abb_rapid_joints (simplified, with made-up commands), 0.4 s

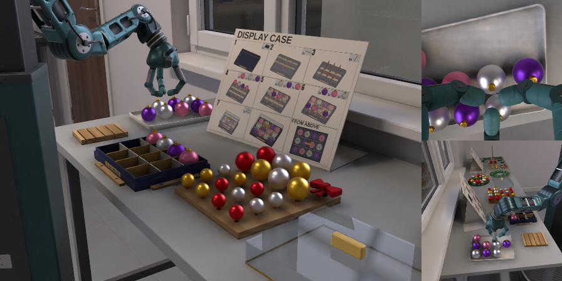R joints 35 25 80 -37 -90 -115, 420 -320 76, 0 0 -100, 27 96 0, 17, tips 0 -17 136, 15 9 136, -15 8 136. Torso joints 713. Base. Camera -1078 -404 449, 94 -3 -33, -4 -100 -3
MoveAbsJ [35.1,25.2,79.7,-37.3,-89.5,-114.7], v10, fine, tool0;
g_MoveTo 17.5;
Set_thumb [0.0,-17.0,136.1];
Set_index [15.0,8.6,136.3];
Set_middle [-14.6,8.4,136.2];
Set_torso [713.3];
Set_base [0.0,0.0,0.0];

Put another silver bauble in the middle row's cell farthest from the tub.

MoveAbsJ [35.1,25.1,78.8,-37.2,-88.5,-113.9], v10, fine, tool0;
g_MoveTo 17.2;
Set_thumb [0.0,-16.7,136.2];
Set_index [15.0,8.8,136.3];
Set_middle [-14.6,8.5,136.2];
